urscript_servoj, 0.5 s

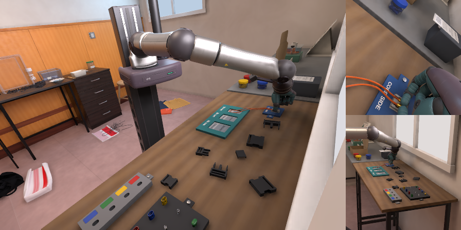R joints -2 89 65 57 -38 52 -72, 537 390 10, 0 -1 -100, -34 94 -1, 0, tips 18 36 106, 19 52 108, 7 45 63, -10 42 56, -22 42 51. Torso joints 703. Base. Camera 927 -310 404, -80 39 -46, 50 86 -13
servoj([-0.0397, 1.5617, 1.1384, 1.0008, -0.6658, 0.9100, -1.2545])
rq_move(255)
set_thumb([0.018, 0.036, 0.106])
set_index([0.019, 0.052, 0.108])
set_middle([0.007, 0.045, 0.063])
set_ring([-0.010, 0.042, 0.056])
set_little([-0.022, 0.042, 0.051])
set_torso([0.703])
set_base([0.000, 0.000, 0.0000])

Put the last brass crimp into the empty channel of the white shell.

servoj([-0.0417, 1.5669, 1.1362, 0.9977, -0.6665, 0.9063, -1.2578])
rq_move(254)
set_thumb([0.018, 0.039, 0.105])
set_index([0.020, 0.049, 0.105])
set_middle([0.007, 0.045, 0.062])
set_ring([-0.010, 0.042, 0.057])
set_little([-0.021, 0.041, 0.052])
